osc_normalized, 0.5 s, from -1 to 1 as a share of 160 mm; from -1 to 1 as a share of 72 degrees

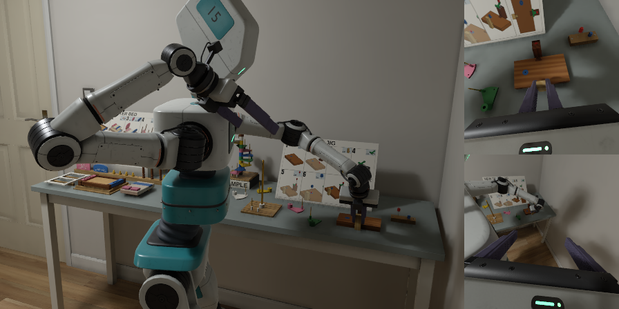R 217 -214 1269, 61 52 -60, 66 -75 3, 128. L 605 257 841, 17 55 -82, 95 -30 0, 21. Base. Camera 244 -1213 1435, -8 97 -24, 100 8 1

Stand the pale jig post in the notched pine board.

[0.000, 0.000, 0.000, 0.000, 0.000, 0.000, -1.00, 0.000, 0.001, -0.008, 0.000, 0.000, 0.000, 0.36, 0.000, 0.000, 0.000]
